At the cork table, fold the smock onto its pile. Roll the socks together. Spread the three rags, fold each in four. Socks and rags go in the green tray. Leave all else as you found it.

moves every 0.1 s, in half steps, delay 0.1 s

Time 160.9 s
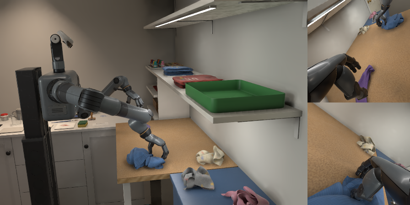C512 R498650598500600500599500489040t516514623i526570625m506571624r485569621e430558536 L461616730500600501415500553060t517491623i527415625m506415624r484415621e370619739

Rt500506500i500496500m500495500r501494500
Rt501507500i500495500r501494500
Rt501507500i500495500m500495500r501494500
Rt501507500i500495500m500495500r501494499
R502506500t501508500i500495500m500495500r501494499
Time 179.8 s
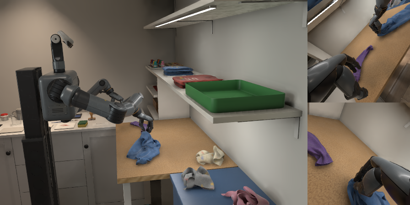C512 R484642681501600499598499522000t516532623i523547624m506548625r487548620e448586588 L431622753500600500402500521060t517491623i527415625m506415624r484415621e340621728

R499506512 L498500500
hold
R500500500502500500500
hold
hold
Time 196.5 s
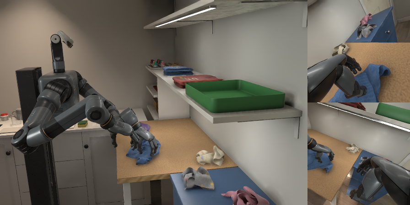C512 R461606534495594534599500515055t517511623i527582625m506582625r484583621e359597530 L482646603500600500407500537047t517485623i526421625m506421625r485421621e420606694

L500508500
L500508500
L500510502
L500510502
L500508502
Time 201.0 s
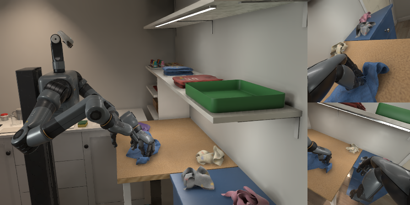C512 R461606534495594534599500515055t517511623i527582625m506582625r484583621e359597530 L482650603500600500407500537000t517465624i524449625m506448626r487452621e419607694

L498484502
L498474502
L500464504
L500454506
L498450506
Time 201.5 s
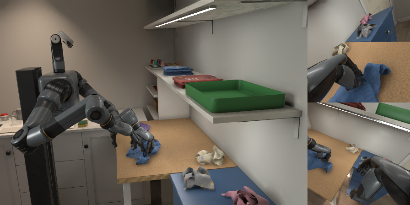C512 R461606534495594534599500515055t517511623i527582625m506582625r484583621e359597530 L482644604500600500407500537000t517465624i524449625m506448626r487452621e420606695

L498454506
L498460504
L498472504
L500480502
L500490502
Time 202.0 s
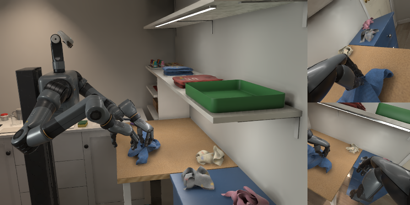C512 R461606534495594534599500515055t517511623i527582625m506582625r484583621e359597530 L482633605500600500407500537000t517465624i524449625m506448626r487452621e422604696

L500496500
hold
hold
hold
hold
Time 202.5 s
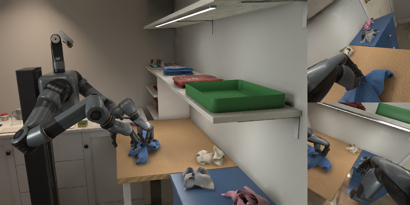C512 R461606534495594534599500515055t517511623i527582625m506582625r484583621e359597530 L482632606500600500407500537000t517465624i524449625m506448626r487452621e422604696

hold
L498490504
L497478508e507492511
L499466514498500498500e517480521
L501454518498500496500e522472528
L499444522498500496500e524470532
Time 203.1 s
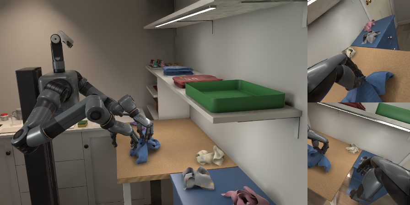C512 R461606534495594534599500515055t517511623i527582625m506582625r484583621e359597530 L481626608501600499407501537000t517465624i524449625m506448626r487452621e424602698

L498434526498500494500e526462536
L498430526496500494500e522466534
L498430528496500494500e512476527
L496430530498500494500
L496430528499500492500
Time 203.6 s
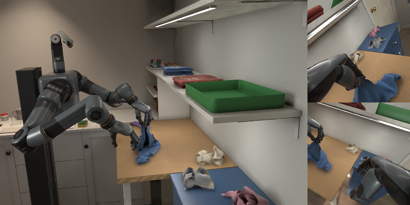C512 R461606534495594534599500515055t517511623i527582625m506582625r484583621e359597530 L481608615507600497407508537000t517465624i524449625m506448626r487452621e429594707

L498432528497500492500
L498430530497500492500
L498432532497498492500
L496432532497500492500
L496434532497500490500
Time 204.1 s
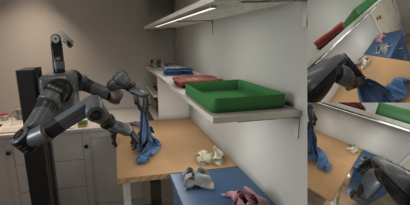C512 R461606534495594534599500515055t517511623i527582625m506582625r484583621e359597530 L480589623515599493408517536000t517465624i524449625m506448626r487452621e430590712

L496432530497500490500e507478520
L498432532497500488500
L498434532495500488500
L496434534495500488500
L496432534495500488500
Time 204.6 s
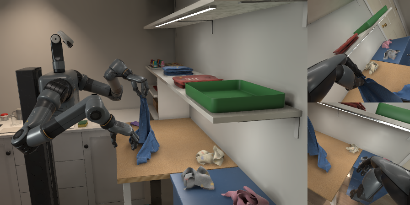C512 R461606534495594534599500515055t517511623i527582625m506582625r484583621e359597530 L480571632526596489411528535000t517464624i524449625m506448626r487452621e431585718

L496432534495498486500
L496434534495500486500
L496436536495500484500
L496436536493500483500
L496434536493500483500m500512493
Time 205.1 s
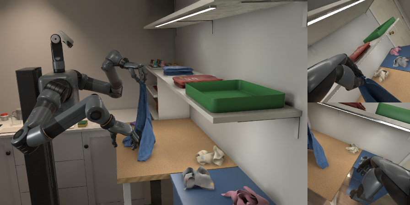C512 R461606534495594534599500515055t517511623i527582625m506582625r484583621e359597530 L479553641540590484416543533000t517464624i524449625m506448626r487452621e431581723

L496434536493500483500
L496436536493500481500
L495438538493500481500
L495438538493500481500e495498514
L497438538493498481500e497498508
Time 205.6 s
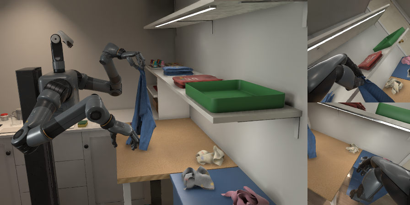C512 R461606534495594534599500515055t517511623i527582625m506582625r484583621e359597530 L478534651554581478425558530000t517464624i524449625m506448626r487452621e430578728

L496446532493498481500
L496456528495500484500
L499468522497500490500
L499476514497500492500
L499486508
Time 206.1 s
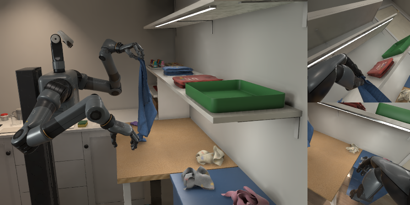C512 R461606534495594534599500515055t517511623i527582625m506582625r484583621e359597530 L478522658565572475433570526000t517464624i524449625m506448626r487452621e429578731

hold
hold
hold
hold
hold
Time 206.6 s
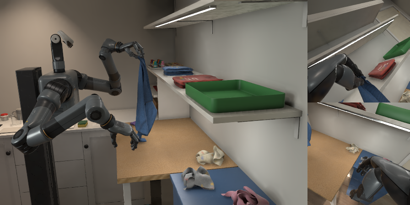C512 R461606534495594534599500515055t517511623i527582625m506582625r484583621e359597530 L478521659566571474434571526000t517464624i524449625m506448626r487452621e429578731

hold
hold
hold
hold
hold
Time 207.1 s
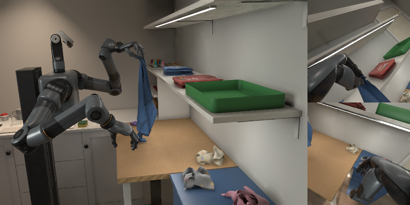C512 R461606534495594534599500515055t517511623i527582625m506582625r484583621e359597530 L478521659566571474434571526000t517464624i524449625m506448626r487452621e429578731

hold
hold
hold
hold
hold
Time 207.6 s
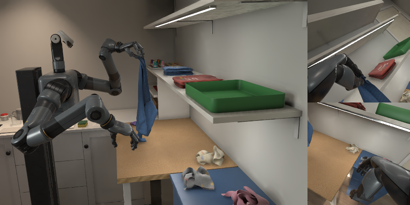C512 R461606534495594534599500515055t517511623i527582625m506582625r484583621e359597530 L478521659566571474434571526000t517464624i524449625m506448626r487452621e429578731

hold
hold
hold
hold
hold
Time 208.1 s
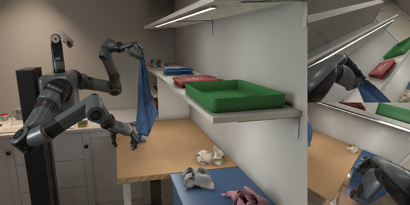C512 R461606534495594534599500515055t517511623i527582625m506582625r484583621e359597530 L478521659566571474434571526000t517464624i524449625m506448626r487452621e429578731

hold
hold
hold
hold
hold
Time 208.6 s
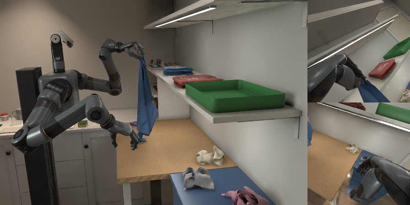C512 R461606534495594534599500515055t517511623i527582625m506582625r484583621e359597530 L478521659566571474434571526000t517464624i524449625m506448626r487452621e429578731

hold
hold
hold
hold
hold
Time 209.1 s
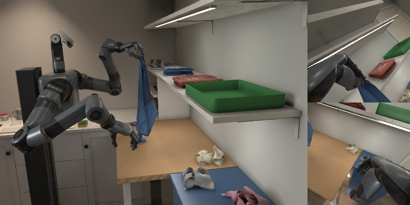C512 R461606534495594534599500515055t517511623i527582625m506582625r484583621e359597530 L478521659566571474434571526000t517464624i524449625m506448626r487452621e429578731

hold
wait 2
R500500502
R501498508504500500500t500495500i501506500m500506500r499506500
R505496518510500501500t500493500i501507500m500508500r499508500
R510496531514502501500
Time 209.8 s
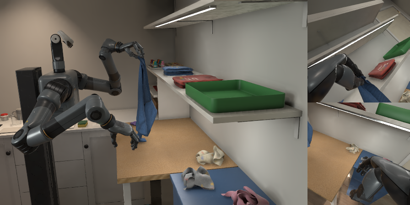C512 R461606535495594534599500515056t517511623i527582625m506582625r484583621e359597530 L478521659566571474434571526000t517464624i524449625m506448626r487452621e429578731

R511494541518502501500i500503500r500503500
R515492551524502504500
R518492559530502504500
R518492561530502502500
R518492563530502502500
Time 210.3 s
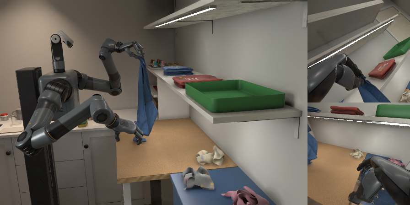C512 R465604548493585553599500513070t517504623i527590625m506590625r484590621e363600532 L478521659566571474434571526000t517464624i524449625m506448626r487452621e429578731

R518492563532502502500
R518492563532502504500
R518492563530502504500
R518492563530504502500
R518494563530504502500
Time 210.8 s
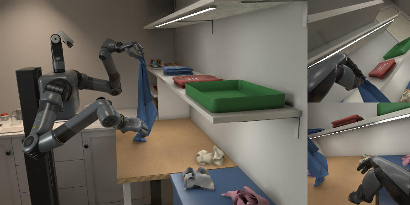C512 R469601564492568573599499511070t517504623i527590625m506590625r484590621e367606536 L478521659566571474434571526000t517464624i524449625m506448626r487452621e429578731

R518494563530502502500
R518494565532502502500
R518494565532504504500
R518492565530504504500
R518492563528502502500
